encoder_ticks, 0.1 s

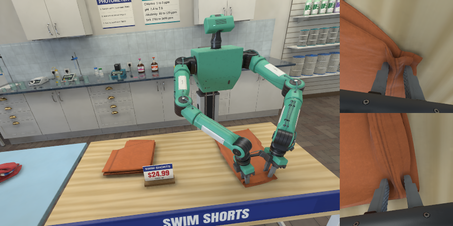R joints 70 13 -90 50 -93 67 -58, 732 -79 18, -1 19 -98, 100 5 0, 26. L joints 74 13 -100 55 93 -61 -47, 718 51 19, 2 -20 -98, 100 5 1, 25. Torso joints 708. Base. Camera 1348 -479 741, -90 8 -44, 12 99 -8
2840,2201,1028,2617,989,2816,1389,26,2887,2196,910,2672,3106,1354,1518,25,708,0,0,2048

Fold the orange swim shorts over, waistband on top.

2836,2206,1026,2627,986,2812,1394,24,2883,2198,909,2676,3107,1353,1521,22,708,0,0,2048
